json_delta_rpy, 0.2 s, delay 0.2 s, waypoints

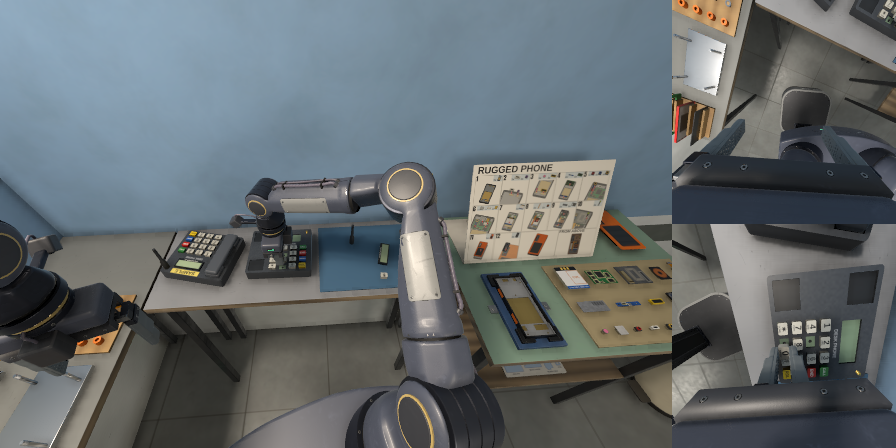R 539 -45 80, 0 0 -100, 95 -31 0, 14. L 300 232 289, 0 0 -100, 0 -100 0, 110. Base. Camera 48 -28 702, 65 -25 -72, -35 -94 0

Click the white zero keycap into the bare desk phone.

{"right": {"position": {"x": 0.0, "y": -0.9, "z": -4.4}, "rotation": {"roll": 0.2, "pitch": 0.1, "yaw": -0.5}, "grip": 0.00}, "left": {"position": {"x": 0.0, "y": -0.3, "z": 0.0}, "rotation": {"roll": 0.0, "pitch": -0.1, "yaw": 0.0}}, "base": {"forward": 0.1, "left": -0.1, "turn_left": 0.0}}
